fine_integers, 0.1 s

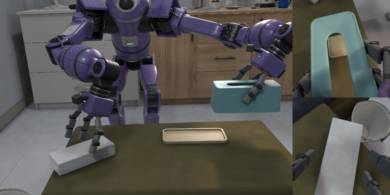R 861 -124 58, 25 -34 -91, -80 -59 0, 114. L 726 422 162, -2 -59 -81, -100 3 0, 99. Camera 1707 94 512, -94 -1 -34, 0 100 -4
86110,-12404,5848,25789,-13001,5731,11357,72585,42187,16164,18309,-18807,5969,9867

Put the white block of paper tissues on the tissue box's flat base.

86101,-12484,4308,25806,-12979,5782,10813,72574,42192,16215,18307,-18810,5971,8198
